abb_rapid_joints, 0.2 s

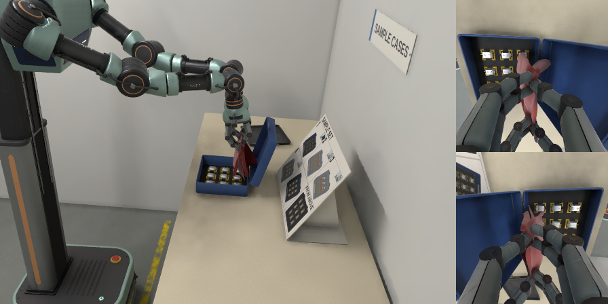R joints 53 -18 37 -12 -82 -164, 681 -52 183, 17 2 -99, -99 3 -17, 0, tips 0 -8 146, 12 5 146, -12 4 148. L joints 53 -18 38 -10 -80 -168, 684 44 183, 18 -6 -98, 98 -3 19, 0, tips 0 5 146, 12 -7 147, -12 -6 147. Torso joints 848. Base. Camera 626 -1345 845, 1 88 -47, 100 2 5
T_ROB_R: MoveAbsJ [53.2,-17.8,36.9,-11.7,-81.6,-164.3], vmax, fine, tool0;
T_ROB_R: g_MoveTo 0.0;
T_ROB_R: Set_thumb [0.0,-7.6,146.3];
T_ROB_R: Set_index [11.5,5.5,146.5];
T_ROB_R: Set_middle [-11.5,3.9,147.8];
T_ROB_L: MoveAbsJ [52.6,-17.8,37.7,-10.0,-80.3,-168.4], vmax, fine, tool0;
T_ROB_L: g_MoveTo 0.0;
T_ROB_L: Set_thumb [0.0,5.2,146.0];
T_ROB_L: Set_index [11.5,-7.4,147.2];
T_ROB_L: Set_middle [-11.5,-5.5,146.9];
Set_torso [848.1];
Set_base [0.0,0.0,0.0];

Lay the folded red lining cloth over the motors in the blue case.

T_ROB_R: MoveAbsJ [50.2,-17.3,37.5,-12.6,-72.7,-164.8], vmax, fine, tool0;
T_ROB_R: Set_thumb [0.0,16.1,133.0];
T_ROB_R: Set_index [11.5,-10.8,138.7];
T_ROB_R: Set_middle [-11.5,-15.8,137.4];
T_ROB_L: MoveAbsJ [49.8,-17.6,37.8,-11.3,-70.8,-168.6], vmax, fine, tool0;
T_ROB_L: Set_thumb [0.0,-17.6,132.7];
T_ROB_L: Set_index [11.5,11.9,137.6];
T_ROB_L: Set_middle [-11.5,12.2,137.7];
